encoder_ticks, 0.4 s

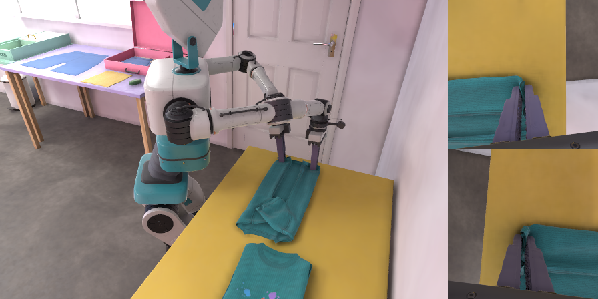R joints 92 -8 -121 41 -68 77 76, 572 -25 16, -1 -12 -99, -51 -85 10, 7. L joints 89 28 -105 104 -100 62 -132, 453 40 17, 13 -20 -97, 51 85 -10, 7. Torso joints 311. Base. Camera 106 -1090 811, 7 84 -54, 100 -9 -1
3099,1961,670,2518,1270,2921,2916,7,3064,2362,852,3227,915,2759,551,7,311,0,0,2048

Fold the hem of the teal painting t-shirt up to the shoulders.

3138,2001,680,2597,1272,2907,2944,8,3091,2351,862,3243,924,2792,571,8,311,0,0,2048
